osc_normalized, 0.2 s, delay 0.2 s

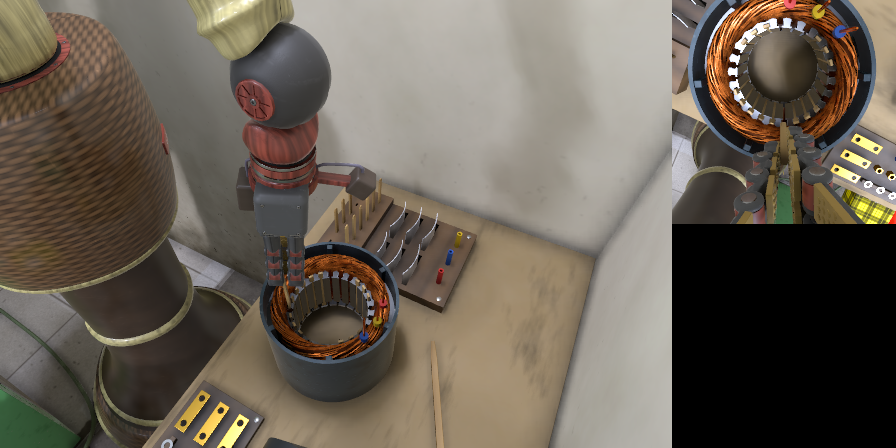R 353 -368 209, -10 3 -99, -29 -96 0, 6. Camera 335 -710 684, 16 63 -76, 96 -29 -4

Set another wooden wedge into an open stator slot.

[-0.002, -0.002, -0.029, 0.000, 0.000, 0.000, 1.00]
